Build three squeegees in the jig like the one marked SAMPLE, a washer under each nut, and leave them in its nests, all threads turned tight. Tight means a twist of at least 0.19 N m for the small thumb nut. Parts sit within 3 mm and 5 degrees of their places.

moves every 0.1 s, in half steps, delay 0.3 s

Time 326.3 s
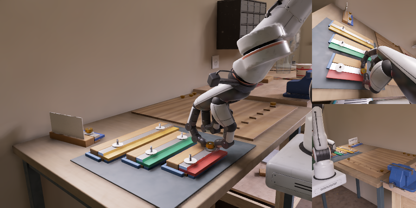C513 R532572412500600500455500589001t513549654i535581657m509563599r486559588l470557579e630452427

Rt509506497i495494496
Rt508507497i497494497
Rt504499500i497500500
Rt502497500i499503500
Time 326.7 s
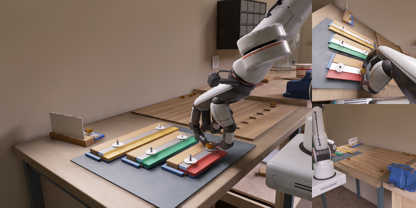C513 R533572412500600500455500589006t519546655i529584657m509563599r486559588l470557579e630452427

R502502498t501496500i500504500
Rt499497499i503503499
Rt493499500i507501500
Rt488503500i511497500
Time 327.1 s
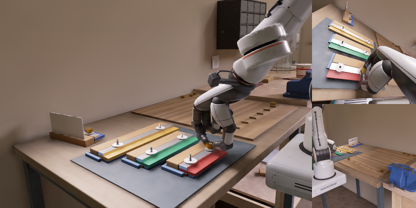C513 R533572412500600500455500589011t523543655i525587657m509563599r486559588l470557579e630452427

Rt487506500i512495500
Rt492506500i507494500
Rt499507499i501493499
Rt505508499i496492498
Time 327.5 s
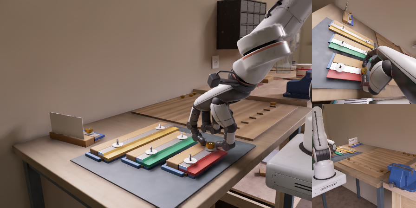C513 R533572412500600500455500589009t512544654i537586657m509563599r486559588l470557579e630452427

Rt506509498i495492497
Rt506505499
Rt506504498i496495497
Rt507504498i495495497
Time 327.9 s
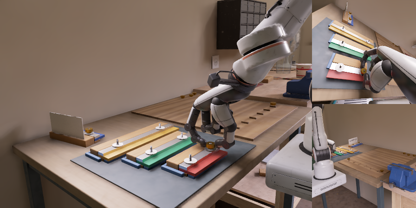C513 R533572412500600500455500589000t511551654i538580656m509563599r486559588l470557579e630452427

Rt508504498i494496497
Rt509504498i494496497
Rt510505498i495495497
Rt510506497i496495496
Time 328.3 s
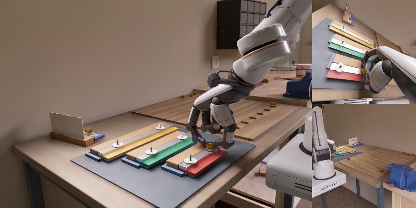C513 R532572412500600500455500589002t514549654i534582657m509563599r486559588l470557579e630452427

Rt509506497i496494497
hold
Rt503498500i498501500
Rt501496500i500504500
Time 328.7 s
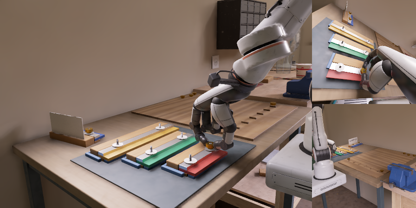C513 R533572412500600500455500589007t521546655i527585657m509563599r486559588l470557579e630452427

Ri501504499
Rt495498499i505502499
Rt490501500i510499500
Rt486504500i512495500
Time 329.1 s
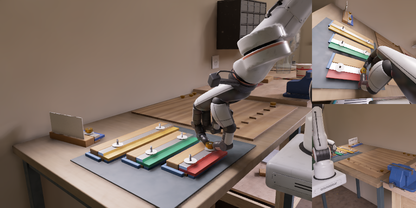C513 R533572412500600500455500589012t524542655i526588657m509563599r486559588l470557579e630452427

Rt490506500i510494500
Rt496507499i503494499
Rt503508499i498493498
Rt506509498i495491497
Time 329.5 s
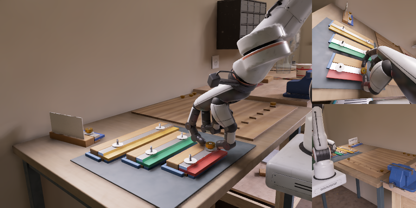C513 R533572412500600500455500589007t510545654i539584656m509563599r486559588l470557579e630452427

Rt506506499
Rt506505499i496494498
Rt507504498i495495497
Rt508504498i494496497
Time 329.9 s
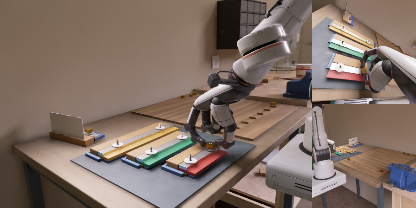C513 R533572412500600500455500589000t511551654i538580656m509563599r486559588l470557579e630452427

Rt509503498i494496497
Rt509504498i494495497
Rt510505497i495495496
Rt509506497i495494496
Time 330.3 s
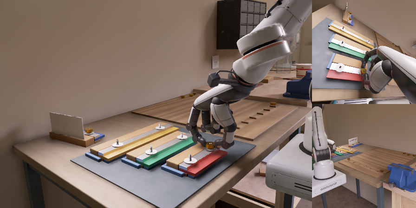C513 R533572412500600500455500589003t514548654i533583657m509563599r486559588l470557579e630452427

Rt508507497
Rt504499500i498500500
Rt502497500i500503500
Rt501496500i500504500
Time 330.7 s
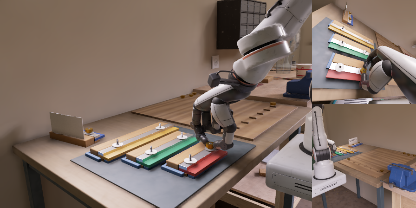C513 R533572412500600500455500589007t522545654i526585656m509563599r486559588l470557579e630452427

Rt498497500i503503500
Rt492500500i508500500
Rt487503500i512496500
Rt488506500i512494500
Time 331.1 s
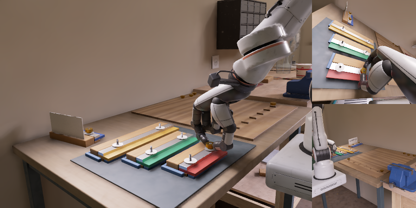C513 R533572412500600500455500589013t523541654i526589657m509563599r486559588l470557579e630452427

Rt493506500i506494499
Rt500508499i499493498
Rt505509498i495492497
Rt506509498i495492497
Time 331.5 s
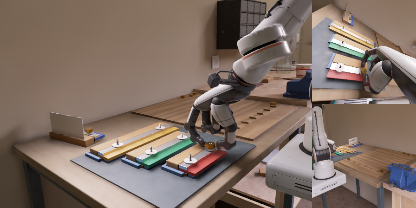C513 R533572412500600500455500589005t509546654i540583657m509563599r486559588l470557579e630452427

Rt507505499i496494498
Ri496495498
Rt508504498i495495497
Rt509504498i495495497
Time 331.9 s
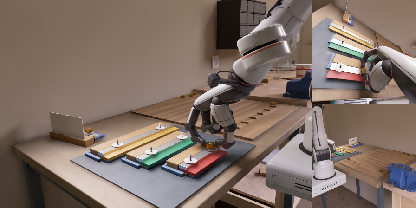C513 R533572412500600500455500589000t511550655i537580656m509563599r486559588l470557579e630452427

Rt510504497i494495496
Rt510505497i494495496
Rt510506497i495494497
Rt509507497i497494497
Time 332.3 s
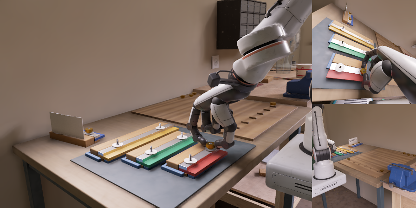C513 R533572412500600500455500589005t515547655i533583657m509563599r486559588l470557579e630452427

hold
Rt503498500i499502500
Rt501495500i499505500
Rt499496500i501504500
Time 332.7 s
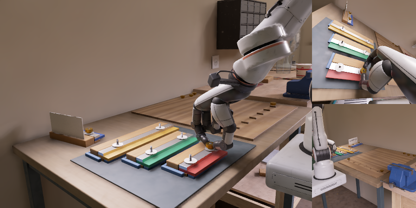C513 R533572412500600500455500589007t523545655i526585657m509563599r486559588l470557579e630452427

Rt494498500i506501500
Rt489502500i511498500
Rt487505499i512495499
Rt490507499i508494499
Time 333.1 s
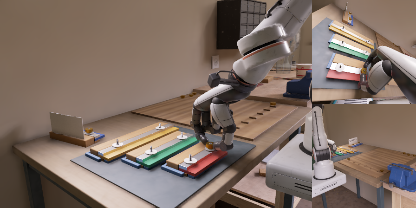C513 R532572412500600500455500589014t522541655i528589657m509563599r486559588l470557579e630452427

Rt497507499i502493499
Rt504509499i497492498
Rt507509499i495491498
Rt507506499i496494498
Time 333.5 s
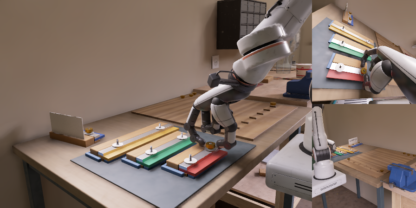C513 R533572412500600500455500589005t509547654i540583656m509563599r486559588l470557579e630452427

Ri496494497
Rt508504498i495495497
Rt508504498i494495497
Rt509504497i493495496
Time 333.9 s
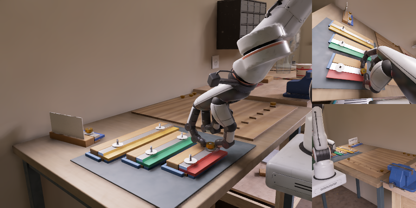C513 R533572412500600500455500589000t511550655i538580657m509563599r486559588l470557579e630452427

Rt509505497i494495496
Rt509506497i495495496
Rt508507497i496494497
Rt507507497
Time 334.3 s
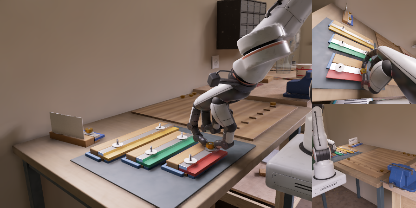C513 R533572412500600500455500589005t518546655i530583657m509563599r486559588l470557579e630452427

Rt503499500i498501500
Rt501496500i500504500
Rt500495500i500505500
Rt496497500i504503500
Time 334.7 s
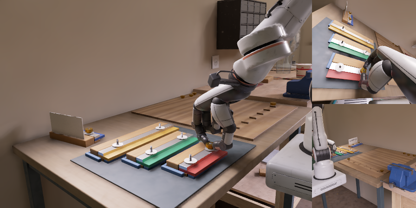C513 R533572412500600500455500589007t523545655i525585657m509563599r486559588l470557579e630452427

Rt491501500i509499500
Rt487504500i513495500
Rt488506499i511494499
Rt495506500i505494499
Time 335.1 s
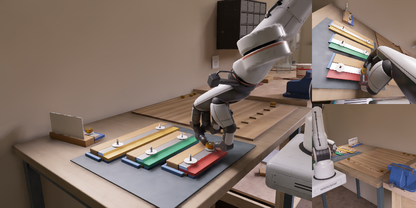C513 R533572412500600500455500589013t519541655i530589657m509563599r486559588l470557579e630452427

Rt502508499i498493498
Rt506509498i495491497
Rt507507499i495493498
Rt506505499
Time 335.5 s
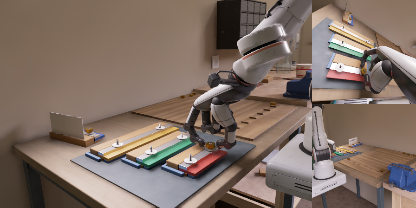C513 R533572412500600500455500589002t510549654i539581656m509563599r486559588l470557579e630452427

Rt506504498i495495497
Rt507504498i495495497
Rt508504498i494496497
Rt509504498i494496497
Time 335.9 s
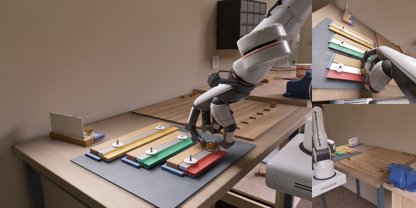C513 R533572412500600500455500589000t512550655i537580657m509563599r486559588l470557579e630452427

Rt510505497i495495496
Rt509506497i496494497
Rt508507497i497494497
Rt504500500i497501500
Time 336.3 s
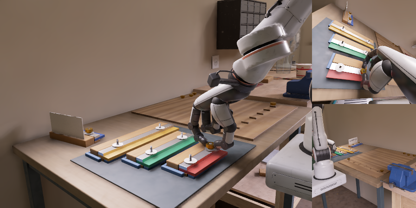C513 R533572412500600500455500589005t517547655i530583657m509563599r486559588l470557579e630452427

Rt502497500i499503500
Rt501495499i500505499
R502502498t498497499i502503499
Rt493499500i507501500
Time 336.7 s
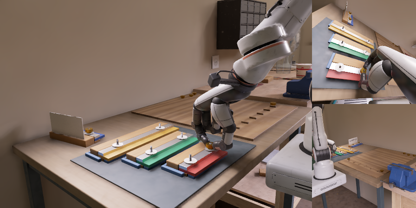C513 R533572412500600500455500589009t523544655i525586657m509563599r486559588l470557579e630452427

Rt488503500i511497500
Rt487506500i512495500
Rt492506500i507494500
Rt499507499i501493499
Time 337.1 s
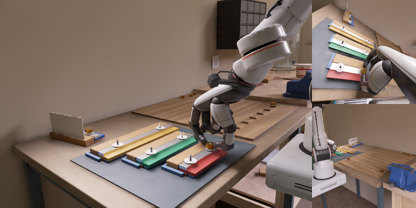C513 R532572412500600500455500589012t517542654i533588656m509563599r486559588l470557579e630452427

Rt505509499i496492498
Rt506509498i495492497
Rt506505499
Rt506504499i496495498
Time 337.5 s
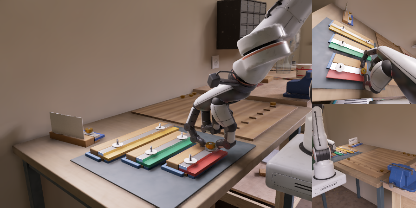C513 R533572412500600500455500589000t510550654i538580656m509563599r486559588l470557579e630452427

Rt507504498i495496497
Rt508503498i494496497
Rt509504498i494496497
Rt510504498i495495497
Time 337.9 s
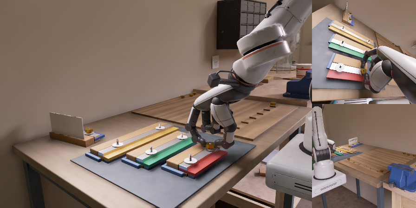C513 R533572412500600500455500589001t512550655i536581657m509563599r486559588l470557579e630452427

Rt510505498i496495497
Rt509506497i496494497
Rt508507497
Rt504498500i498502500
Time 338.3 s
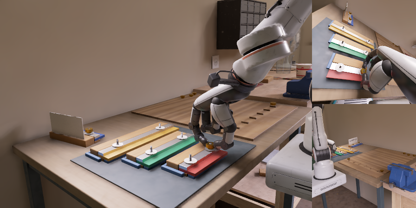C513 R533572412500600500455500589006t519546655i529584657m509563599r486559588l470557579e630452427

Rt503495500i500505500
Rt501495500
Rt495498500i505502500
Rt489502500i510499500
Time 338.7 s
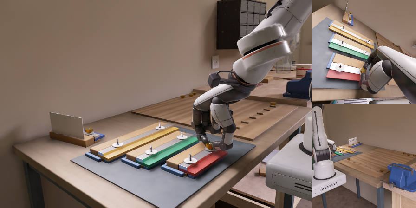C513 R533572412500600500454500589010t524543655i525586657m509563599r486559588l470557579e630452427

Rt487505500i513495500
Rt490506500i510494499
Rt496507500i503494499
Rt502508499i497493498
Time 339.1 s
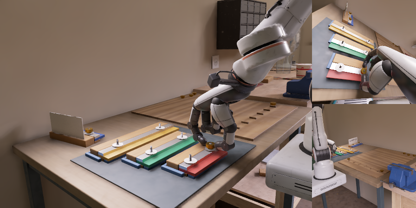C513 R533572412500600500455500589010t513543655i536587657m509563599r486559588l470557579e630452427

Rt506509498i495491497
Rt507506499i496493498
Ri496495498
Rt507504498i495496497
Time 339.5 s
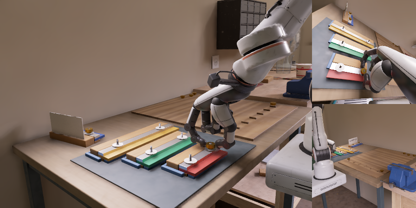C513 R533572412500600500455500589000t510551654i538580656m509563599r486559588l470557579e630452427

Rt508504498i495496497
Rt510503497i495496496
Rt510504497i494495497
Rt511504497i494495497
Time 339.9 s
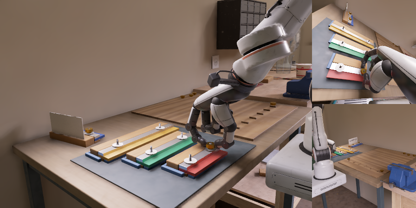C513 R532572412500600500454500589001t512550655i535581657m509563599r486559588l470557579e630452427

Rt510505497i495495497
Rt510506497i497494497
Rt507506498i499494497
Rt505502499i500498498
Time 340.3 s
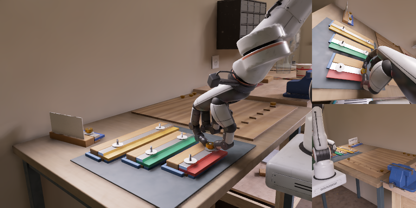C513 R532572412500600500454500589006t518546654i528584657m509563599r486559588l470557579e630452427

Rt504497500i500504499
Rt504495500i500505500
hold
hold
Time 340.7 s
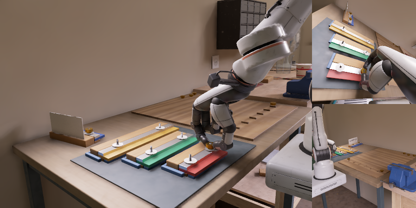C513 R533572412500600500454500589009t522544654i526586656m509563599r486559588l470557579e630452427

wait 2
Rm500500501r500500501l500500501
Rt500501500i499502500m500499505r500500503l500500502
Rt500502500m500499506r499500503l500500502
Ri499501500r499500503l500500502
R502502496m500500502r500499502l500500502
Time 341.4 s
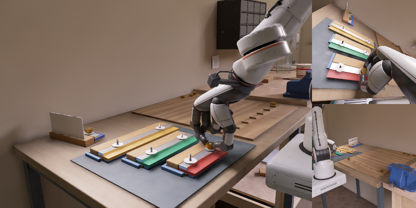C513 R533572412500600500455500589015t524540654i526589656m509563600r486559588l469557580e630452427

R500502494r500499502
Rl501499501
Rr500499502l501499501
Rr500499501
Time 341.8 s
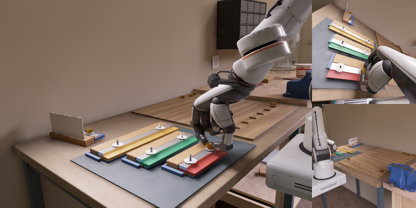C513 R532572412500600500455500589013t524542654i525591656m509562605r486558592l469557583e629452426

Rl501499501
hold
Rl500500501
R504502498t500502500i500498500
Rt500505500i500495500
hold
Rt500500501i500495500
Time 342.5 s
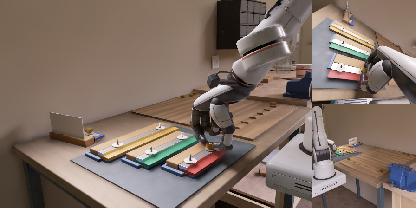C513 R532572412500600500455500589013t524542654i525591657m509562605r486557594l470556585e629452426

Rt500501499i500497498l501500499
Rt501510495i502489494m500500497r500501497l501500497
Rt502519491i503482490m500500495r500500496l501500496
Rt503521490i504480489r500500496
Rt503521491i504480490m500500495r500500496l501501496
Ri504480490m500500496r500500496
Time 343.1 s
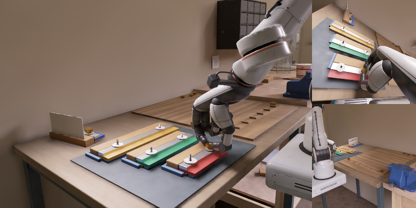C513 R532573412500600500455500589007t524546654i525586656m509562603r486557592l470556583e629452426

Rt502517493i503483492m500500496r500501496l501501497
Rt501513495i502487494m500500496r500501496l500501497
Rt501509497i501491496m500500496r500501496l500501497
Rm500500496r500501496l500501497
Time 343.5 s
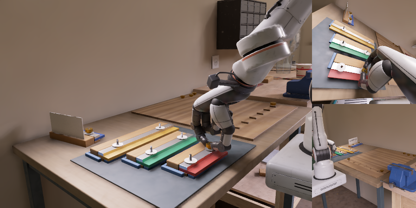C513 R532573412500600500455500589005t525547653i526585656m509562597r486557587l470557578e629452426

Rm500500496r500501496l500501497
hold
Rm500502498r499502498l500501498
hold
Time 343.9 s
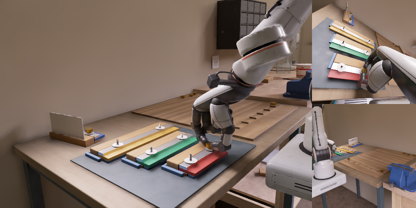C513 R532572412500600500455500589006t525547654i525586656m509562592r486558582l470558574e629452426

hold
R504502498500508500500
R504502498500516500500
R504502498500522500500
R504502498500524500500t501511495i502489495r500501499
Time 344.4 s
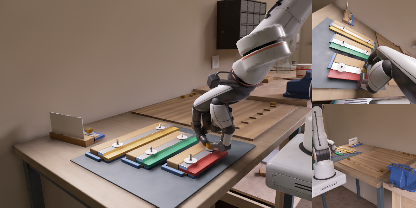C513 R532572412500600500455500589007t525547654i525586656m509564589r486560580l469559572e629452426

R504502498500524500500t502514494i502486493
R506502498500524500500t503516493i503484492
R506502498500522498500t504518492i503483491
R506502496500522498500t505520491i504481490
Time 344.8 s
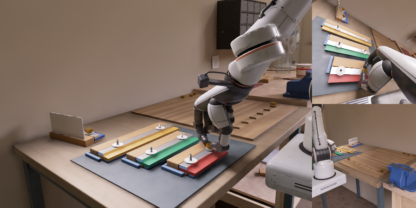C513 R532572412500600500470500595006t523547654i525585656m509564589r486560579l469559572e624452423

R506502496500524500500t505521490i504480490
R508502498500524500500
R508502498500524500500i502481490
R506502496500524500500
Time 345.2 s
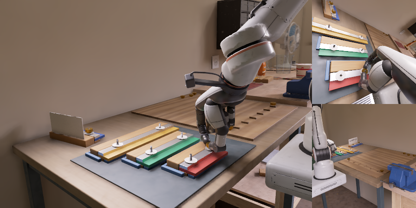C513 R532572411501600499487501599005t523548654i526585655m509564589r486561579l469559572e619452420

R506502496500524500500
R508504496500526500500
R508504496500526500500
R508504496500524500500
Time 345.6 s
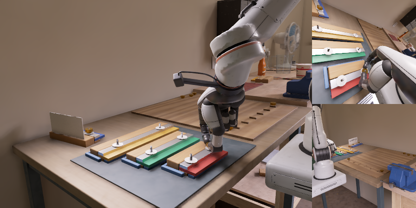C513 R532572411500600499504501600005t522548654i527584655m509564589r486561579l469559572e615453418

R506504496500516500500
hold
hold
R506502496500512500500t508521490i503481491
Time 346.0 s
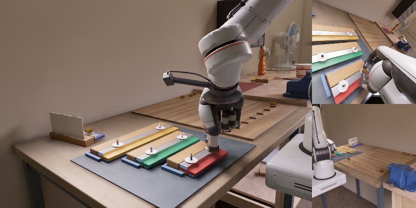C513 R532572411500600499519501598005t521548654i526584655m509564589r486561579l469559572e612453416

R506502496500520500500
R504504496500524500500
R504504496500524500500
R504504494500524498500
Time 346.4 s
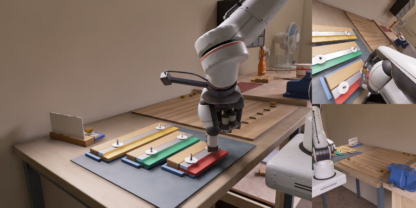C513 R532572411500600499527501596005t521548653i527585656m509564589r486561579l469559572e610454416

R504504494500524498500
R504504496500526500500t510520490
R506504496500524500500
R504502494500514500500
